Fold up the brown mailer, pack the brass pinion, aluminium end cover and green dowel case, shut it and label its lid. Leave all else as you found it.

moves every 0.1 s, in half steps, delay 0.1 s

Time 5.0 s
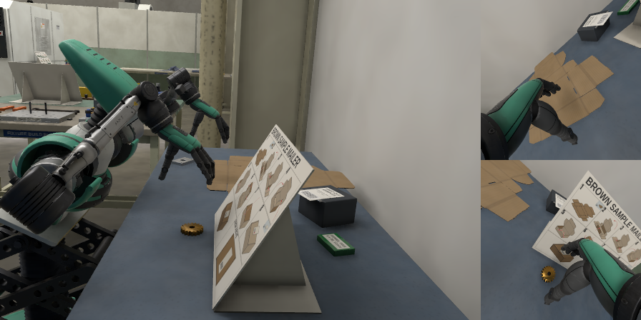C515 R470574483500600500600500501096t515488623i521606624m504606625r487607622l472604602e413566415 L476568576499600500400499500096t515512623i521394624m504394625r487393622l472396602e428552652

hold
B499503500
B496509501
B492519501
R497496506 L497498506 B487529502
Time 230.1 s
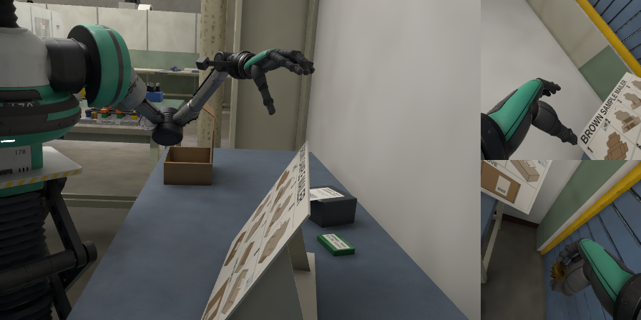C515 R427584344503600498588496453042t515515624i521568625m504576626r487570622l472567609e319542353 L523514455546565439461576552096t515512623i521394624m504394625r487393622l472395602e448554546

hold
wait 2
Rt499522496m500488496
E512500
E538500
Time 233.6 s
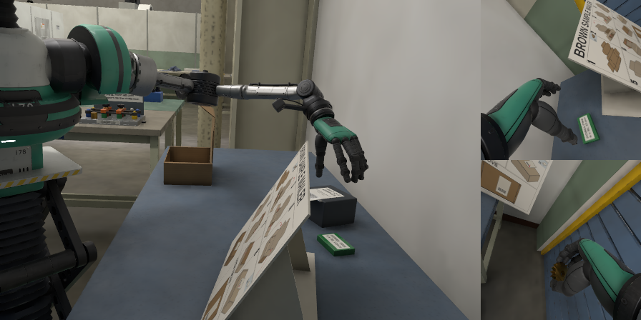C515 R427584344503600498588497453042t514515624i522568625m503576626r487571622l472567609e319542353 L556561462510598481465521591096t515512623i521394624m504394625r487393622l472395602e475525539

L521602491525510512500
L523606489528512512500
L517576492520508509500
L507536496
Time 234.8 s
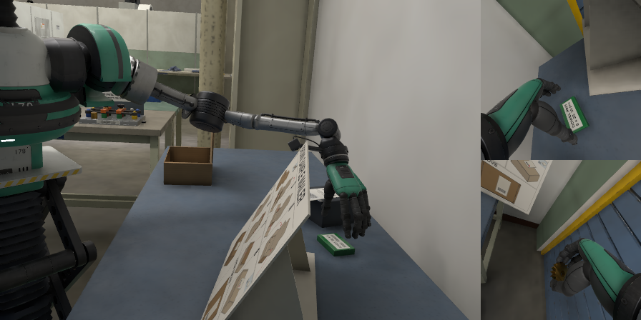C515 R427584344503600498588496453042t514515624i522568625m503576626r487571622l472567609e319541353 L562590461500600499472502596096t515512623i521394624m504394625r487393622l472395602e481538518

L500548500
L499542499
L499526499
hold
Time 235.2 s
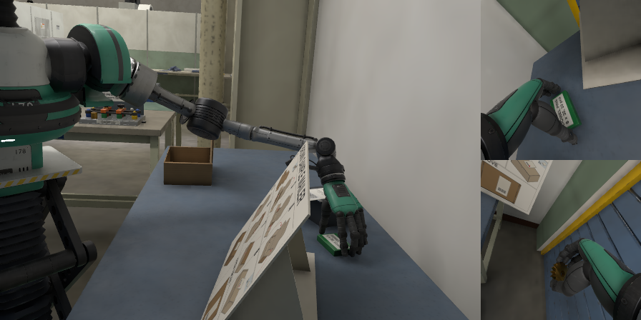C515 R427584344503600498588496453042t514515624i522568625m503576626r487571622l472567609e319541353 L562601461501600497472504596096t515512623i521394624m504394625r487393622l472395602e480542515

hold
Lt500493502i500502501m500504501r500503500l500502501
Lt500487501i500508501m500509500r500508500l500506503
Lt500484501i500511501m500513500r500512500l500508504
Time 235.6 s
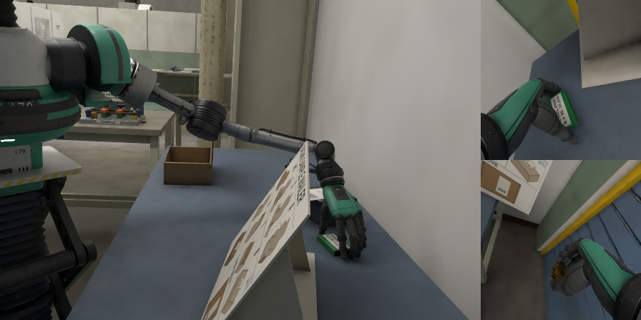C515 R427584344503600498588496453042t514515624i522568625m503576626r487571622l472567609e319541353 L562602461501600496472504596096t515508624i521398625m504395625r487397622l472398603e480542515

Rt500522496i499495499m501488496r500495498 L500502503t500487500i500513500m500512500r500512500
Lt500486501i500511500m500512501r500512500l500504502
Lt500496500i499500500m500501500r500499500l500505502
Lt500488501i500503501m500502500r500501500
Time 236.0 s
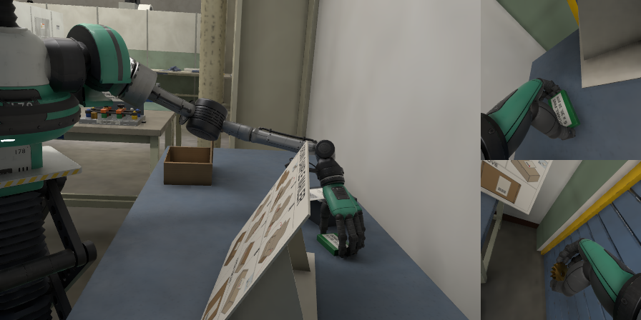C515 R427584344503600498588496453042t514515624i521568625m504575625r487570622l472567609e319541353 L562602461501600497472503596081t515502624i521406625m504406625r487407622l472404607e480542515

Rr501496499 Lt500479501i500507501m500503500r500501500
L500502500t500475500i500511501m500506500
L500490500r500503500
L501472499i500511501l500501501
L503448500i500512501m500507500
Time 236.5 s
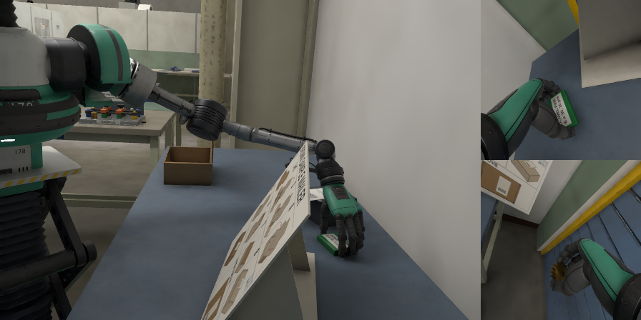C515 R427584344503600498588496453042t514515624i521568625m504575625r487571622l472567609e319542353 L562602461501600497472503596080t515500624i521405625m504405625r487405621l472408608e480542515

L500430500
L500416500
L500416500
L500444500
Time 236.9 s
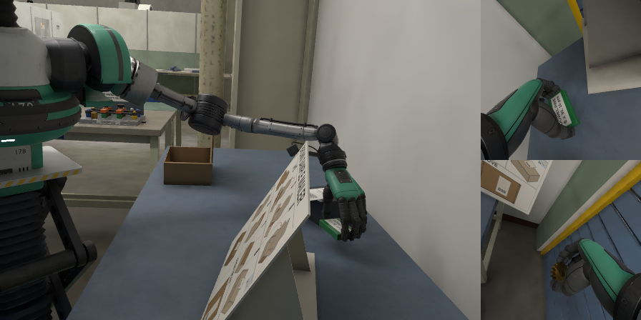C515 R427584344503600498588496453042t514515624i521568625m504575625r487571622l472567609e319541353 L562589461501600497472503596080t515500624i521405625m504405625r487405621l472409609e481538519

L500476500
hold
hold
hold
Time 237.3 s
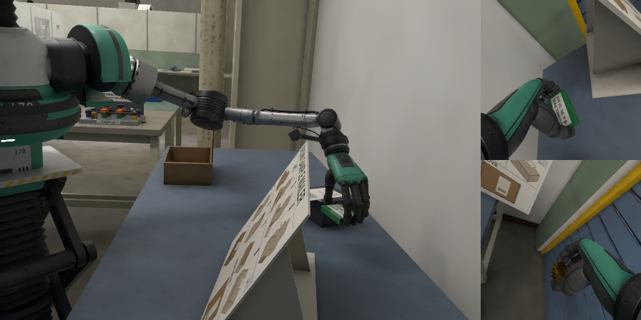C515 R427584344503600498588496453042t514515624i521568625m504575625r487571622l472567609e319541353 L562582461501600497472503596080t515500624i521405625m504405625r487405621l472409609e481536520

L481468509500486500500e490478548
L464436517501472501500t499477500m501507500r501504501
L454414524503466500500
L451414521503466500500
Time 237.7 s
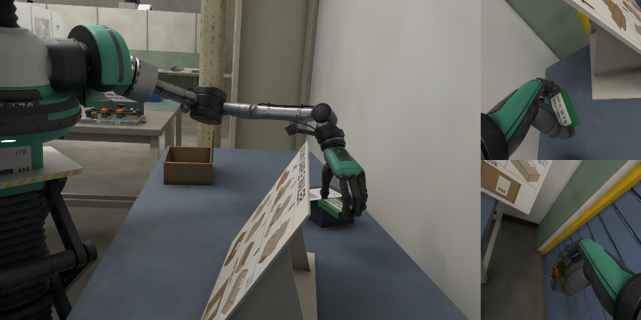C515 R427584344503600498588497453042t514515624i521568625m504575625r487571622l472567609e319542353 L557575463501600498461502592080t515500624i521405625m504405625r487405622l472409609e478529533

L454414521501466501500
L456422517501468501500r500503500
L470450512501480501500
L486480505
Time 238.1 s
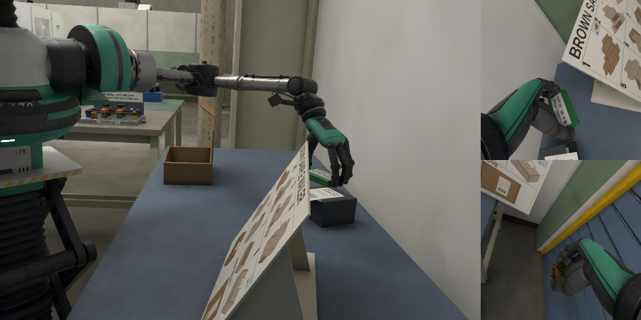C515 R427584344503600498588496453042t514515624i521568625m504575625r487571622l472567609e319542353 L549561467501600500443500582080t515500624i521406625m504405625r488405622l472409609e474515543

L499498501
hold
hold
hold
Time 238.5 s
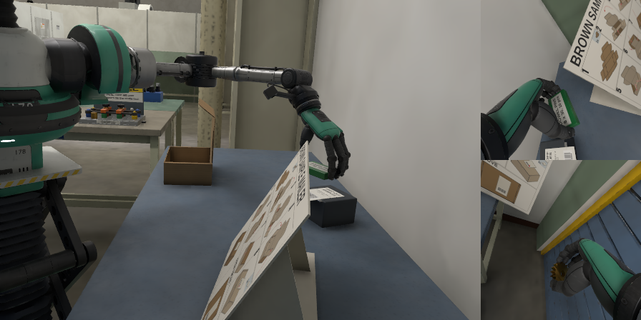C515 R427584344503600498588497453042t514515624i521568625m504575625r487571622l472567609e319542353 L547559467500600500440500580080t514500624i521405625m504405625r488405622l472409609e473511544

hold
L499496501
hold
hold
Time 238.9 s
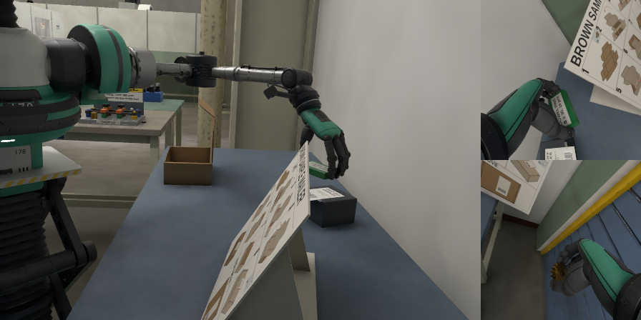C515 R427584344503600498588496453042t514515624i521568625m504575625r487571622l472567609e319542353 L547558467500600500440500580080t514500624i521405625m504405625r488405622l472409609e473511544

hold
B499501501
B497503503
B494506507
B491510512
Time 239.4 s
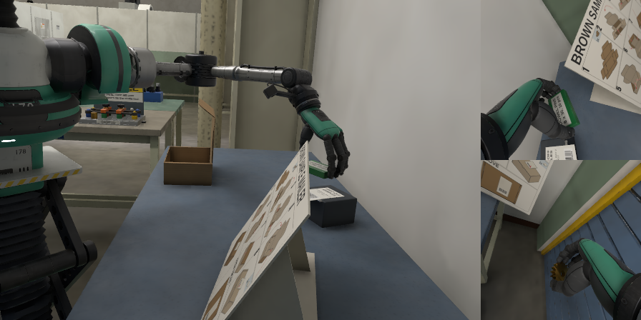C515 R428584345503600498589497454042t514515624i521568625m504575625r487571622l472567609e319542354 L547558469500600501440499580080t514500624i521405625m504405625r488405622l472409609e472511545

B487514517
B484518521
B480521525
B477524528
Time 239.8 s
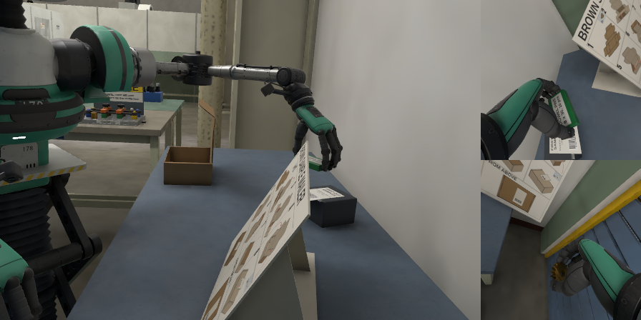C515 R434584358503600498591497459042t514515624i521568625m504575625r487571622l472567609e326542361 L547558489500600501435500576080t514500624i521405625m504405625r488405622l472409609e467511561

Lt501477500m500507500 B474526532
B472529535
B469532539
B467534541
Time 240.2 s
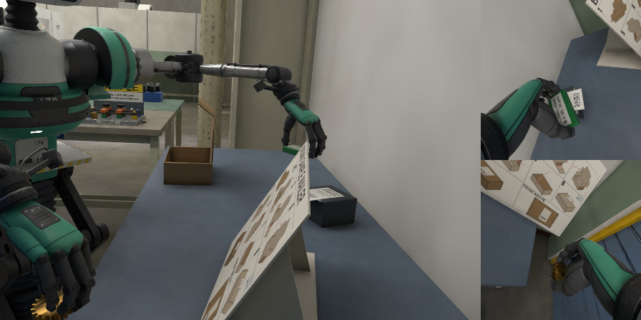C515 R443584380503600499595497468042t514515624i521568625m504575625r487571622l472567609e335542373 L543558521500600501428500570080t515500624i521405625m504405625r488405622l472409609e457511586

B464536544
B463538546
B461539548
B460540549
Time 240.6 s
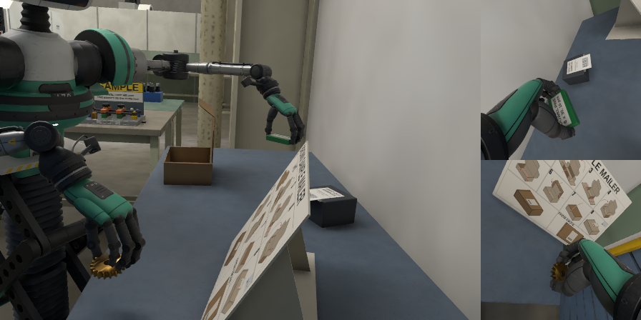C515 R452584410503600499598497480042t514515624i521568625m504575625r487571622l472567609e345542389 L533558563500600500420500560080t515500624i521405625m504405625r488405622l472409609e439511616

B458541550
B459542551
B458541552
B458542551
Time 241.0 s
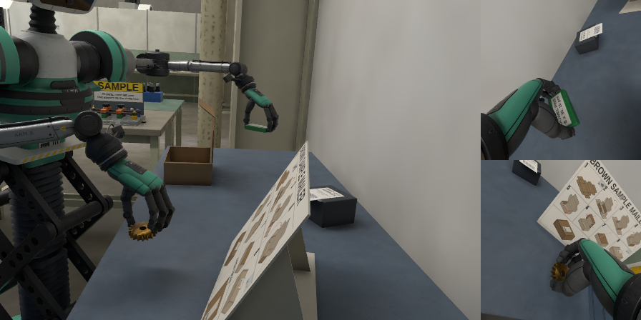C515 R457584445503600499600497494042t514515624i521568625m504575625r487571622l472567609e355542409 L516558608500600500413500548080t515500624i521405625m504405625r488405622l472409609e416511647

B458541551
B460541550
B461539549
B462539547
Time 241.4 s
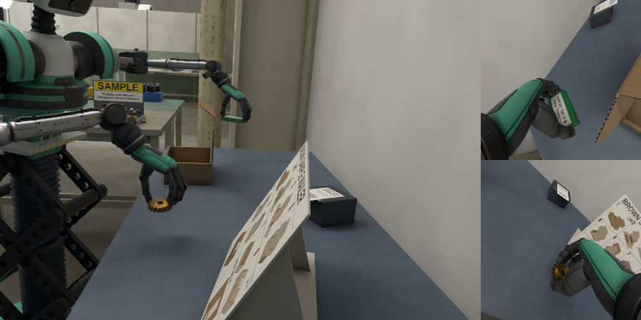C515 R458584476504600500600496506042t514515624i521568625m504575625r487571622l472567609e359542425 L495558645500600500407500537080t515500624i521405625m504405625r488405622l472409609e395511668

L500498498 B463537545
B465535543
B468533540
B470531537
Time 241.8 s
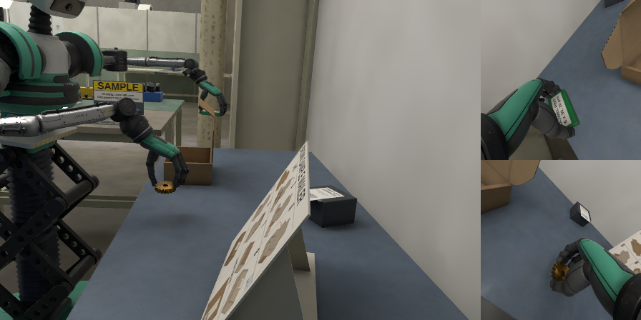C515 R454584507504600500598497519042t514515624i521568625m504575625r487571622l472567609e363542445 L471558679500600500403500526080t515500624i521405625m504405625r488405622l472409609e368511690

B473528534
B476525531
B479522527
B481519522
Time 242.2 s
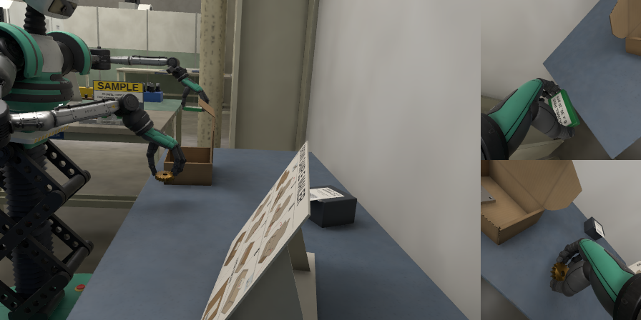C515 R449584532504600501596496528042t514515624i521568625m504575625r487571622l472567609e364542463 L448558704500600500401500516080t515500624i521405625m504405625r488405622l472409609e341511707

B485516519
B489513515
B492509510
B495505505
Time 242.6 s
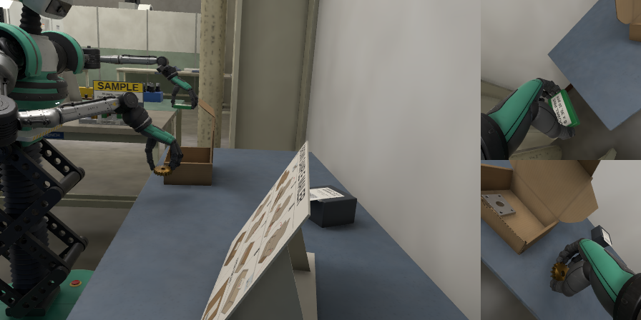C515 R445583542504600501595496532042t514515624i521568625m504575625r487571622l472567609e364542469 L438558714500600500401500512080t515500624i521405625m504405625r488405622l472409609e331511712

hold
hold
hold
hold
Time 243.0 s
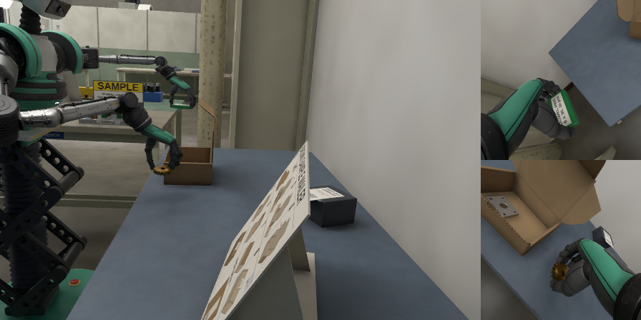C515 R445584543503600501594496533042t514515624i521568625m504575625r487571622l472567609e364542470 L436558715500600500401500511080t515500624i521405625m504405625r488405622l472409609e329511713

hold
R502478532500508500500
R508460565500516500500
R511448587500520500500
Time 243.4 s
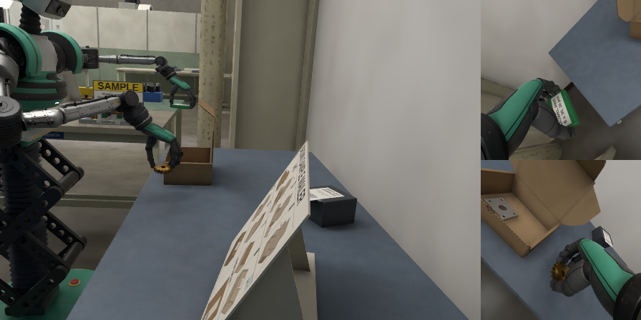C515 R445582546503600501595497530042t514515624i521568625m504575625r487571622l472567609e365543471 L436558715500600500401500511080t515500624i521405625m504405625r488405622l472409609e329511713

R515452587500520500500
R521468587500516500500
R529484588500512498500
R533498588498510498500
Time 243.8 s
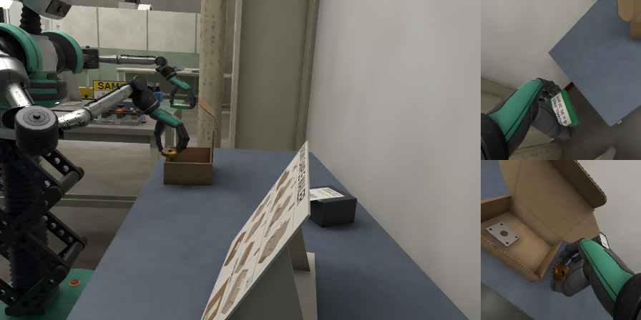C515 R450574566503600501599497517042t514515624i521568625m504575625r487571622l472567609e381551491 L436558715500600500401500511080t515500624i521405625m504405625r488405622l472409609e329511713

R537502588500508498500
R537504588500506500500e547500585
R535504582500506500500e541494579
R523500554
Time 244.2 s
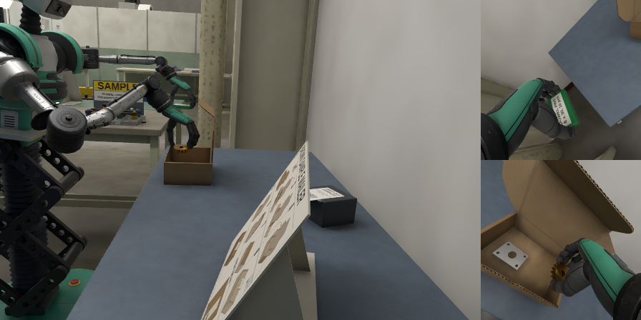C515 R456575581503600500599497512042t514515624i521568625m504575625r487571622l472567609e389552504 L436558715500600500401500511080t515500624i521405625m504405625r488405622l472409609e329511713

R509500523
hold
hold
hold
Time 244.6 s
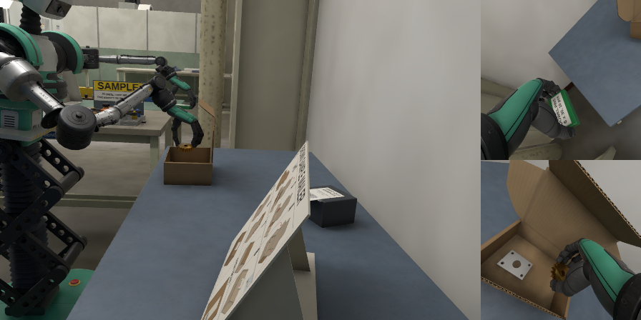C515 R458575586503600500599497511042t514515624i521568625m504575625r487571622l472567609e392552511 L436558715500600500401500511080t515500624i521405625m504405625r488405622l472409609e329511713

hold
R506532502
R512568503
R510594503
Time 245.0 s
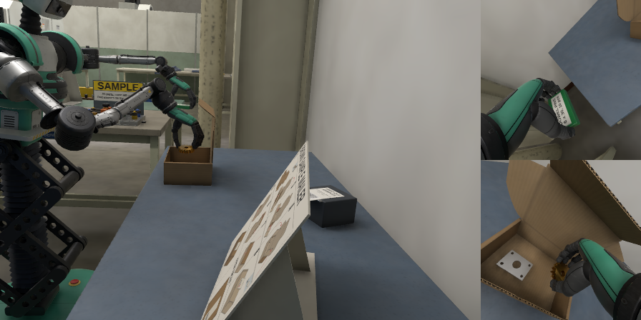C515 R459581587503600500599497511042t514515624i521568625m504575625r487571622l472567609e391553511 L436558715500600500401500511080t515500624i521405625m504405625r488405622l472409609e329511713

R506590500
R500580500
R498564500500500498500
R498548500
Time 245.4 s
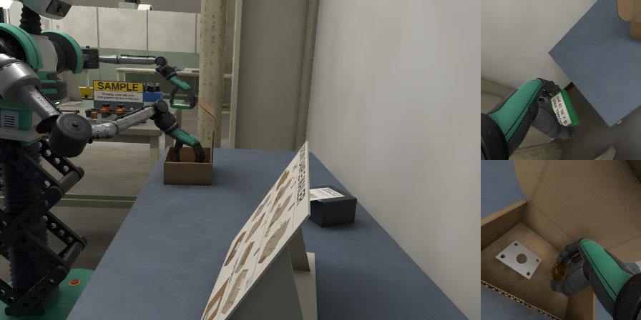C515 R460598587503600500599497511042t514515624i521568625m504575625r487571622l472567609e387558512 L436558715500600500401500511080t515500624i521405625m504405625r488405622l472409609e329511713

R498534500t499516497i500496499m500491497r501497499e496504498
R500518498t500506500i500499500m500497500r500499500
Rt500499500i500501500m500501500r500501500l500501500
Rt500499500i500502500l500502500
